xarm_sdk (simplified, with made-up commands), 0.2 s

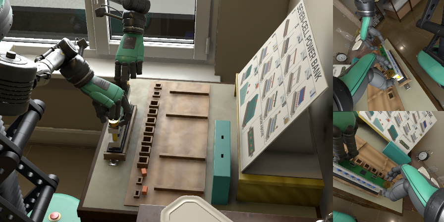R 385 -57 921, 3 -2 -100, 100 -5 3, 33, tips 15 23 124, 23 72 125, 6 71 126, -10 41 60, -22 40 54. L 386 118 921, -1 -3 -100, 5 100 -3, 32, tips 15 -24 124, 24 -70 126, 6 -72 125, -10 -41 60, -22 -40 55. Base. Camera 626 -1024 1714, -8 79 -61, 99 11 0
right.set_servo_cartesian([384.8, -57.2, 920.6, 178.2, 0.8, 87.1])
right.set_gripper_position(296)
right.move_thumb(14.8, 22.8, 124.3)
right.move_index(23.4, 71.8, 125.3)
right.move_middle(6.1, 70.6, 125.5)
right.move_ring(-10.0, 41.4, 60.2)
right.move_little(-21.8, 40.0, 54.4)
left.set_servo_cartesian([386.3, 118.3, 920.8, -178.3, -0.4, 177.0])
left.set_gripper_position(281)
left.move_thumb(15.0, -24.2, 124.2)
left.move_index(24.1, -70.3, 125.8)
left.move_middle(5.8, -71.6, 125.1)
left.move_ring(-10.0, -41.4, 60.1)
left.move_little(-21.7, -39.8, 54.6)
base.move(0.0, 0.0, 0.0)

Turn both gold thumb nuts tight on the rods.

right.set_servo_cartesian([385.1, -58.0, 921.2, 178.2, 0.8, 105.1])
right.set_gripper_position(288)
right.move_thumb(14.5, 22.8, 124.3)
right.move_index(24.0, 70.9, 125.9)
right.move_ring(-10.0, 40.4, 65.2)
right.move_little(-21.1, 38.9, 58.1)
left.set_servo_cartesian([384.8, 117.1, 921.5, -178.3, -0.4, 195.0])
left.set_gripper_position(287)
left.move_thumb(15.4, -23.8, 124.2)
left.move_index(23.9, -70.2, 125.8)
left.move_middle(6.6, -71.2, 125.3)
left.move_ring(-10.0, -40.4, 65.1)
left.move_little(-20.6, -37.8, 57.6)
base.move(0.0, -0.1, 0.0)
